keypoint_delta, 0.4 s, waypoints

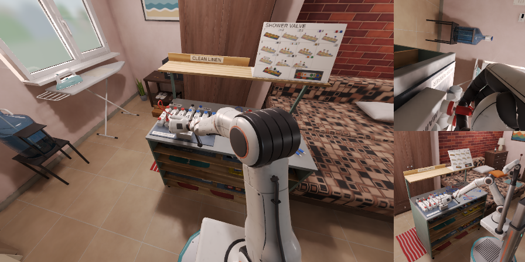R -124 593 681, -9 54 84, -99 1 -11, 0, tips 20 60 153, 27 72 156, 9 64 88, -14 62 79, -31 60 72. Base. Head 14 43. Camera 1540, 0 69 73, 100 0 0

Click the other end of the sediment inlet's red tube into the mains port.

R501500499499498501499498501t509527482i506472478m500500501r500500500l500500500 B500500500
